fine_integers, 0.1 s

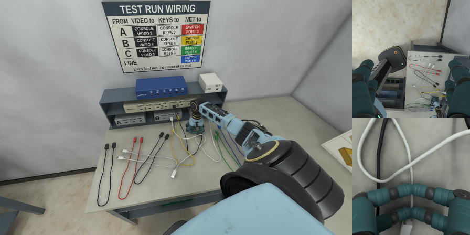R 452 -464 -7, -5 4 -100, 65 76 0, 0, tips 19 -4 110, 19 6 110, -19 6 109, -19 -6 109. L 500 277 574, 0 0 -100, 91 -43 0, 112, tips 19 66 131, 19 -66 131, -19 -66 131, -19 66 131. Base. Head -38 45. Camera 116 -51 647, 56 -44 -71, -62 -79 0
45230,-46365,-657,-10646,-28927,-375,0,1857,-409,11021,1857,615,11035,-1857,586,10872,-1857,-592,10885,49950,27717,57400,26497,16828,-34,11170,1858,6608,13106,1857,-6610,13104,-1857,-6608,13104,-1857,6611,13103,0,0,0,-6642,7846

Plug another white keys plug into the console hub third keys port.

44790,-44328,-1043,-10836,-28666,-464,0,1857,766,9949,1857,-1135,9464,-1857,-936,9539,-1857,967,9545,50028,27690,57385,26498,16827,-45,11170,1858,6608,13106,1857,-6609,13104,-1857,-6608,13104,-1857,6611,13103,0,8,2,-6634,7845
